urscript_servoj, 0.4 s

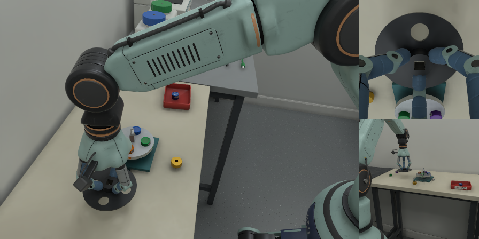R joints -10 29 77 -2 63 41, 552 99 77, 1 1 -100, 86 -51 1, 26, tips 0 -20 146, 18 11 146, -18 11 146. Torso joints 157. Camera 392 411 547, 7 -76 -65, -98 -16 8
servoj([-0.1759, 0.4983, 1.3375, -0.0325, 1.1006, 0.7181])
rq_move(209)
set_thumb([0.000, -0.020, 0.146])
set_index([0.018, 0.011, 0.146])
set_middle([-0.018, 0.011, 0.146])
set_torso([0.157])

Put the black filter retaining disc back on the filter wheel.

servoj([-0.0666, 0.4392, 1.3084, -0.0118, 1.1899, 0.5852])
rq_move(235)
set_thumb([0.000, -0.001, 0.136])
set_index([-0.006, -0.003, 0.130])
set_middle([0.006, -0.003, 0.131])
